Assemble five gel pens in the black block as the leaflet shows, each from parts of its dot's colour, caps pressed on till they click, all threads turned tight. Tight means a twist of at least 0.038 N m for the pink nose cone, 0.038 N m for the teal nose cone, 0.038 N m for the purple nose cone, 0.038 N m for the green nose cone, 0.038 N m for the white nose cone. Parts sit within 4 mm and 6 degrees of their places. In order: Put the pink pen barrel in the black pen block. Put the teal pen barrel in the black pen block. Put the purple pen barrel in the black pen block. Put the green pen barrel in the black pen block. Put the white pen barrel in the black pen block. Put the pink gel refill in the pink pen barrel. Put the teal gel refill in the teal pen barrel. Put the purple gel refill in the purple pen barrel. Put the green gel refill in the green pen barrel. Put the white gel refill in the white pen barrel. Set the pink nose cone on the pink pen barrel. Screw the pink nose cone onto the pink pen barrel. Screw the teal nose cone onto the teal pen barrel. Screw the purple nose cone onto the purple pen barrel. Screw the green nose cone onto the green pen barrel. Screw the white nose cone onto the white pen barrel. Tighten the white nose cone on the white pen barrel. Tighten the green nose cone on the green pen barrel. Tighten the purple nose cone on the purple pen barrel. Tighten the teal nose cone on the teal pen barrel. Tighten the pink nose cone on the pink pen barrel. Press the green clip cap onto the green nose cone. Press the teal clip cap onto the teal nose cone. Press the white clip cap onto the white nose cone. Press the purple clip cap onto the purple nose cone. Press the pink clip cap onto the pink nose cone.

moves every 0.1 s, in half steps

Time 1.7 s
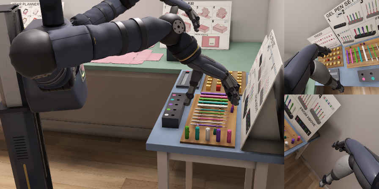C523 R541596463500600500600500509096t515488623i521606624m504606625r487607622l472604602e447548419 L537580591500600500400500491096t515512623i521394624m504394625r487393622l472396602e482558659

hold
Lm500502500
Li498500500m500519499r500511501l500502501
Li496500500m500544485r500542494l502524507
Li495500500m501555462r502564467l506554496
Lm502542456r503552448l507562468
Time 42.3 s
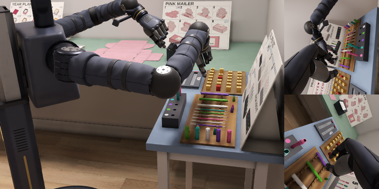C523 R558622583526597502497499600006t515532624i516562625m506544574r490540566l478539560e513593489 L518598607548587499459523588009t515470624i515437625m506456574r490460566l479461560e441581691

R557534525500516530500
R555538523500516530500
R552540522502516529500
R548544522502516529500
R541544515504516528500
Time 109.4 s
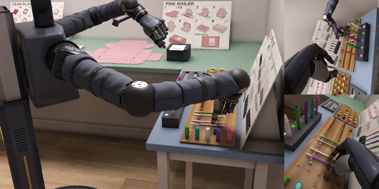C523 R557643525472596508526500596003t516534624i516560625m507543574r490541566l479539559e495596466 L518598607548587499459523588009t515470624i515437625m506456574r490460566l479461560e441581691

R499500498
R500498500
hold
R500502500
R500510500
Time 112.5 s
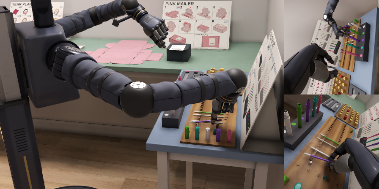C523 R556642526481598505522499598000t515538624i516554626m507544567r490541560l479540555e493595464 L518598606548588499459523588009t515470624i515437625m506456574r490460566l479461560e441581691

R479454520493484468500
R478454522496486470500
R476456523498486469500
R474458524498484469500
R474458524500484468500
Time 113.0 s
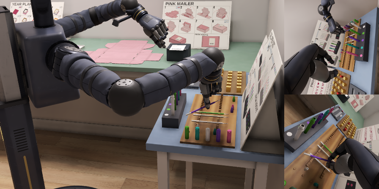C523 R551630532511599500507500600000t515538624i516554626m507544567r490541560l479540554e487591459 L518598607548588499459523588009t515470624i515437625m506456574r490460566l479461560e441581691

R474458524500484470500
R472460524500486470500
R473462526502486470500
R472462524504484469500
R473464526504484469500
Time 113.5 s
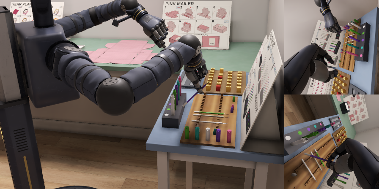C523 R545619539540592505492498600000t515538624i516554626m507544567r490541560l479540554e480588454 L518598607548588499459523588009t515470624i515437625m506456574r490460566l479461560e441581691

R473464526507484470500
R471466527507484470500
R471468527507484470500
R471468527508484470500
R472468529508484470500
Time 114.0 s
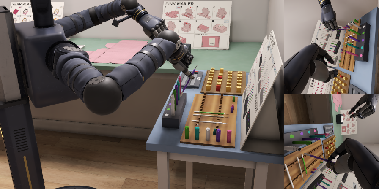C523 R538609546563576518476497597000t514538624i516554626m507544567r490541560l479540554e473585451 L518598607548588499459523588009t515470624i515437625m506456574r490460566l479461560e441581691

R472470529511484471500e477502489
R472472529511484471500
R472472529513484470500
R470476529514484472500
R472482529514484472500
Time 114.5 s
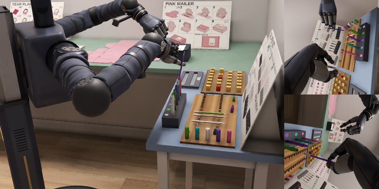C523 R531600555577553535461495592000t514538624i516554626m507544567r490541560l479540554e466585449 L518598607548588499459523588009t515470624i515437625m506456574r490460566l479461560e441581691

R475490526514482472500
R483498519516482473500
R491506510516486478500
R499512503508494487500
R500514500
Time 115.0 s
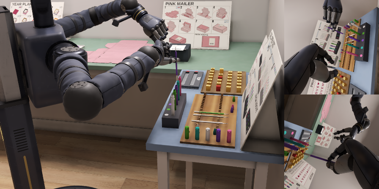C523 R527599560581530550449494586000t514538624i516554626m507544567r490541560l479540554e462587447 L518598606548587499459523588009t515470624i515437625m506456574r490460566l479461560e441581691

R499512503
R499508503
Rt502506498
R499502498
hold
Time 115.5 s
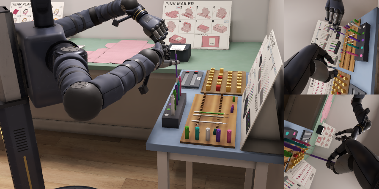C523 R527601560581530550449495586000t515537624i516554626m507544567r490541560l479540554e462587447 L518598607548587499459523588009t515470624i515437625m506456574r490460566l479461560e441581691

R500500500
hold
R500500500501500502500
R500502500501500504500
R500502500503500503500
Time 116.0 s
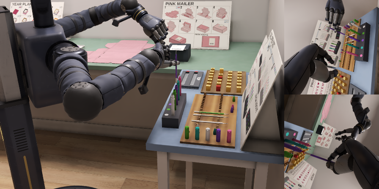C523 R527602560580531551449493586000t515537624i516554626m507544567r490541560l479540554e462587447 L518598607548587499459523588009t515470624i515437625m506456574r490460566l479461560e441581691

R500502500503500503500
R499504498501500502500
R499508498
R500508500
R500508500
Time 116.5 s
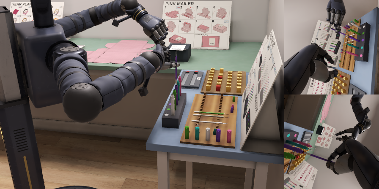C523 R527603560580532551449492585000t515537624i516554626m507544567r490541560l479540554e462588447 L518598607548587499459523588009t515470624i515437625m506456574r490460566l479461560e441581691

R500510500
R500512500
R500512500
R500512500
hold
